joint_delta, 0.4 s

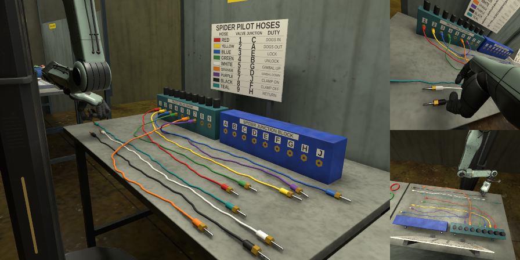R joints -112 -19 112 -38 -111 123, 129 245 77, 8 13 -99, 96 -29 4, 14, tips 22 33 129, 23 79 130, 8 52 89, -13 48 80. Torso joints 813. Base. Camera 62 -1089 415, 36 89 -29, 93 -38 0

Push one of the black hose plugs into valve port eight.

R434506441508534527499t500500500i500499500m500500499r500501500 B500500500
